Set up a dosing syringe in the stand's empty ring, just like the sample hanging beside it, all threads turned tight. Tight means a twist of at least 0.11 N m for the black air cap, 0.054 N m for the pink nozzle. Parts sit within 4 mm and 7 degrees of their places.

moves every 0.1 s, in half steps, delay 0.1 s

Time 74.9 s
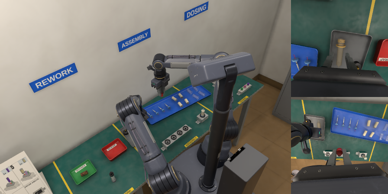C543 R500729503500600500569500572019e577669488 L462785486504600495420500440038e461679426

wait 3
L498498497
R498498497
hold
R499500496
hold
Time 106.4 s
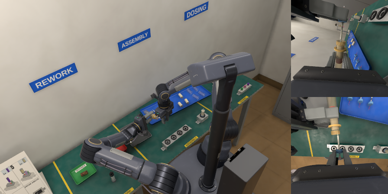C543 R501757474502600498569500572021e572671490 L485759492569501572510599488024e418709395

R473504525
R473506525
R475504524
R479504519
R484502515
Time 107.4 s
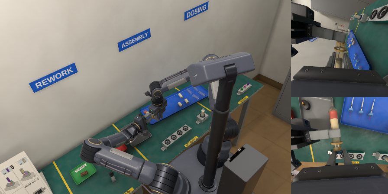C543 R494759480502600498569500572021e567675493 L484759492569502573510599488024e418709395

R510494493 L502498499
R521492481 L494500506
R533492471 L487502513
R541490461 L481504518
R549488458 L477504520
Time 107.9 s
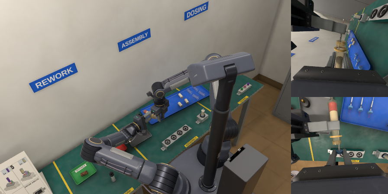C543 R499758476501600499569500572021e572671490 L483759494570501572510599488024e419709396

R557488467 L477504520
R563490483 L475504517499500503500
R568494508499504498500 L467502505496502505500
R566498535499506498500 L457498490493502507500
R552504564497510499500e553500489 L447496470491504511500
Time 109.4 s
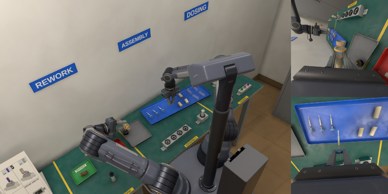C543 R515771525504600493587500550021e580687502 L439757470572545553475588460024e429682385

R493582550 L425490437483510518500
R494578528503504501500e483558528 L425492437482508519500
R496566512e490546521 L428490438482508519500
R499546503 L435490445485508517500
R500530500 L443492454487508513500
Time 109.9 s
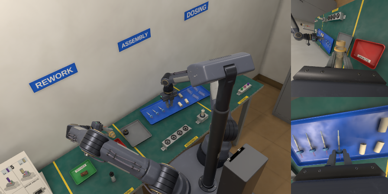C543 R513791535503600494589500546021e576700509 L420755454566564539458575450024e430679383

R501518497 L460496464491506511500
R501510497500500500510 L475496476493504507500
R502502499500500500508 L488496486
hold
hold
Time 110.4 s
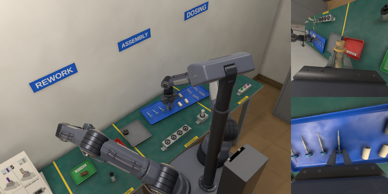C543 R513794535503600494589500545030e576701509 L411754448563570532451569446024e430680383

hold
hold
hold
hold
hold
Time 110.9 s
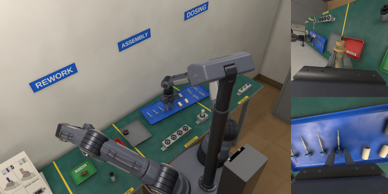C543 R513794535503600494589500545029e576701509 L411754448563570532451569446024e430680383

hold
R502494499
R502486499
R501476497
R498468497500500500508
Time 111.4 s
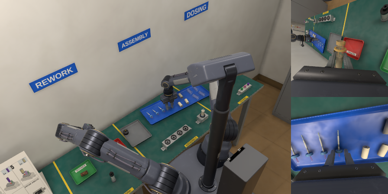C543 R513791535503600494589500545029e576700509 L411754448563570532451569447024e430680383

R490458492500504500500
R478452485500510500516
R461448473501520502500
R443450461501530502510
R423450448503544501500
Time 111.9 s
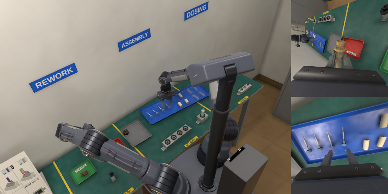C543 R506781530502600494594500534047e572693506 L411754448563570532451569446024e430680383

R408454441503556501500
R403466437503560501500
R399476435503562501500e421494482
R397488431502562499500
R398498433502562499500
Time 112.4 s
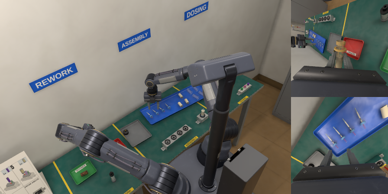C543 R481773514500600496598500483047e554689501 L411754448563570533451569446024e430680383

R398504433503562501500
R397506434503562501500
R395506432503562501500 L502498499
R399506435503560498500
R404512434502560499500
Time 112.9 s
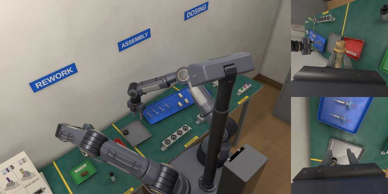C543 R451775496500600499572500431047e529692490 L411754448563570533451569447024e430680383

R413520440502556499500e414544449
R431530454502544499500
R449536466502532499500
R473534482501518502500
R492528491501508502500
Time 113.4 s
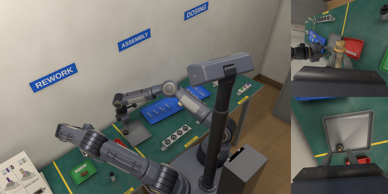C543 R437783486500600500548500412047e513702480 L411754448563570533451569447024e430680383

R502516499
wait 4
L503498501
R503498501
hold
hold
hold
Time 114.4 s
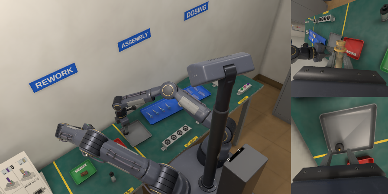C543 R437784486500600500548500412047e512703480 L411754448563570533451569447024e430680383

R503504501
R504514499498502501496
R504526499
R504534499
R503534501
R503528501
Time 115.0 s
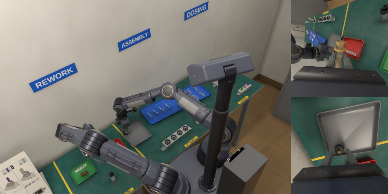C543 R437791486500600500547500412043e511706481 L411754448563570533451569447024e430680383

R503520501
R503512501
hold
R502500499
R502498499500500500483
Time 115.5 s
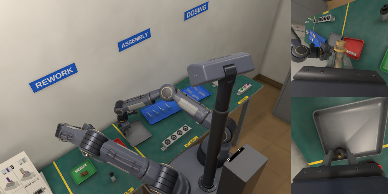C543 R437794487500600500547500412043e511708481 L411754448563570533451569447024e430680383

hold
hold
hold
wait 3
R502498499500500500490
hold
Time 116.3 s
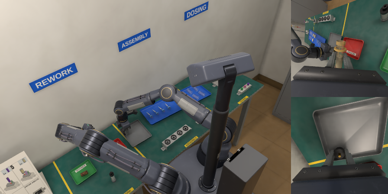C543 R437794487500600500547500412033e511708481 L411754448563570533451569447024e430680383

hold
R504498499
hold
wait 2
R502484499
R502468499501498502500
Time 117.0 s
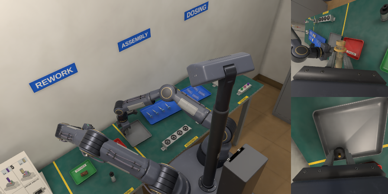C543 R437794487500600500547500412032e511708481 L411754448563570533451569447024e430680383

R504442499501494502500
R509422499500488500500
R521402498500474500500
R534394497500456500500e540446514
R553398496500436500500
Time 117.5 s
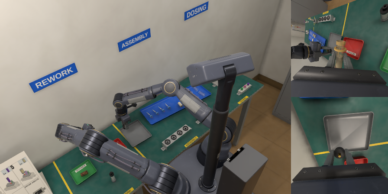C543 R442771486499600500567501425032e517696481 L411754448563570533451569447024e430680383

R569400495499420498500
R580404495499410498500
R584404493500404500500
R584408493500404500500
R585408491499404498500
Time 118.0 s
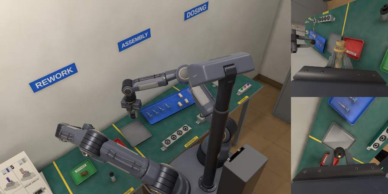C543 R459750485499600500599501488032e537680486 L411754448563570533451569447024e430680383

R587408493499404498500
R585408494499406498500e580468509
R575418494499416498500e571478506
R563430494497428499500
R549448494497446499500
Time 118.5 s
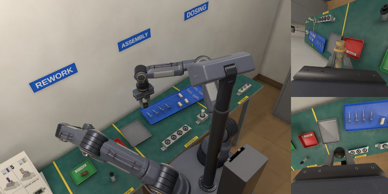C543 R478728483500600500580500560032e557672488 L411754448563570533451569447024e430680383

R534464497500464500500
R518484498500482500500
hold
hold
hold
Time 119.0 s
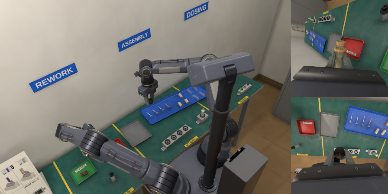C543 R482724483500600499569500572032e561670487 L411754448563570533451569447024e430680383

hold
hold
hold
R502500499
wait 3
B500498500
B499493500
B498485500
B497477500
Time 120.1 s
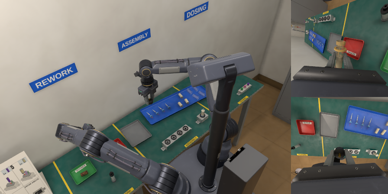C543 R483724483500600499569500572032e563670489 L412754448563570533451569447024e432680385

B496469500
B495461500
B495454500
B494448500
B493443500
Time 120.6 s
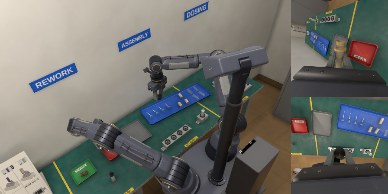C543 R500724493500600499569500572032e581670499 L429754458563570533451569447024e450680395

B492438500
B492432500
B492429500
B491426500
B491426500
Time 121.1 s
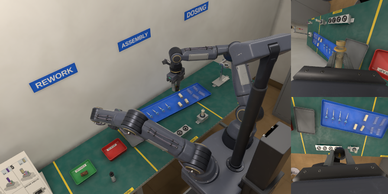C543 R532724513500600499569500572032e610670517 L461754478563570532451569446024e479680413

B491425500
B491425500
B491425500
B491426499
B492431499
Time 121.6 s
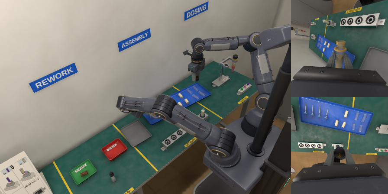C543 R562724531500600499569500573032e643670537 L491754496563570533451569446024e512680433

B492434500
B493438501
B493444500
B494450500
B494456500
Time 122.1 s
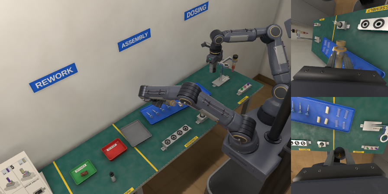C543 R591724549500600499569501572032e669670553 L520754514563570532451569447024e538680449

B495462500
B497471499
B498478500
B499487500
hold
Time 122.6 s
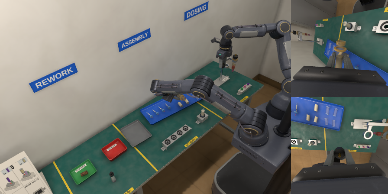C543 R604724557500600499569501572032e681670561 L532754522563570532451569446024e550680457

hold
hold
hold
hold
L501504509504500502500
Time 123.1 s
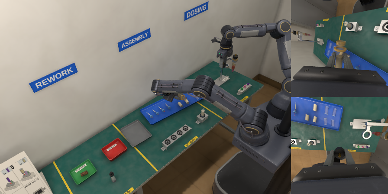C543 R603724556500600499569500572032e682670561 L532754521563570532451569447024e550680457

L497512521506500506500
L493524540510500508500
L489534555515500512500
L485544572520500516500
L483550583524500518500
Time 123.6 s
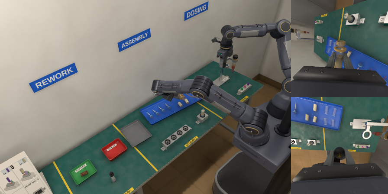C543 R603724556500600499569500572032e682670561 L530760530559571538447570452024e548685461

L483552590527500518500
L481552587525500520500
L480552590525500520500
L481552587525498520500
L485546575528498520500
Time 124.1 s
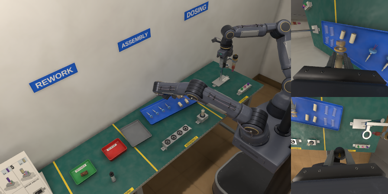C543 R603724556500600499569500572032e682670561 L524775556547569555434569469024e544699471

L489540560529500522500
L493534540530500523500
L497526521530498523500
L505516504532498522500
L507506493532500522500
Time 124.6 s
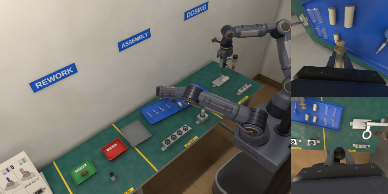C543 R603724556500600499569500572032e682670561 L522783565535562570423562484024e540706467

L508498487530500523500
L511492488529500522500
L513488487528500520500
L511484488525502520500
L509486489521500517500
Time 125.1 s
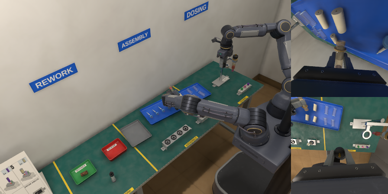C543 R603724556500600499569500572032e682670561 L525783562525548584412548498024e535710452

L509486492519500514500
L506490494513500508500
hold
L502496503500502500500
L499498506495500496500
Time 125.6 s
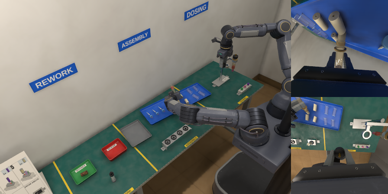C543 R603724556500600499569500572032e682670561 L525780561521540589409540503024e533714446

L496498508489500491500
L493498512485500488500
L491502515480500487500
L489504517477500484500
L489506517477500484500
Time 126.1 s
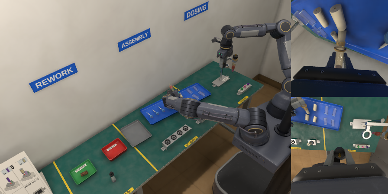C543 R603724556500600499569500572032e682670561 L523781564525549583413549498024e536708457

L490506514478500485500
L490504514481500486500
L492502513483500489500
L493496512487500492500
L497486509491498494500
